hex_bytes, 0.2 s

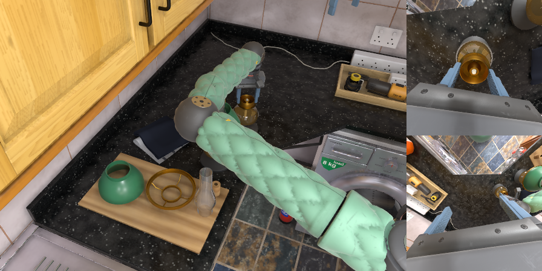R 460 475 1118, 0 100 0, -81 0 -59, 110. L 187 869 1138, 0 100 1, -100 0 -8, 61. Base. Camera 1027, 1 69 73, 100 -1 0

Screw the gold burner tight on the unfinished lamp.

8008008008008008000007FD8028058168047F7570800800800
